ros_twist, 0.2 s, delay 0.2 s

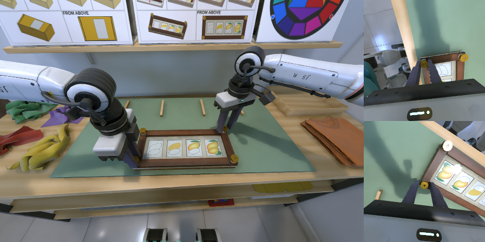R 479 -175 67, 0 0 -100, -38 93 0, 40. L 339 157 68, 0 0 -100, 100 2 0, 25. Base. Head 0 46. Camera 151 0 443, 70 0 -72, 0 -100 0

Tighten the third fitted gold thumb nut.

right_twist: {linear: {x: 0.000, y: 0.000, z: 0.000}, angular: {x: 0.00, y: 0.00, z: 0.00}}
right_gripper: {position: 0.000}
left_twist: {linear: {x: 0.000, y: 0.000, z: 0.000}, angular: {x: 0.00, y: 0.00, z: 0.00}}
left_gripper: {position: 0.018}
cmd_vel: {linear: {x: 0.000, y: 0.000}, angular: {z: 0.00}}
head: {pan: 0.00, tilt: 0.00}
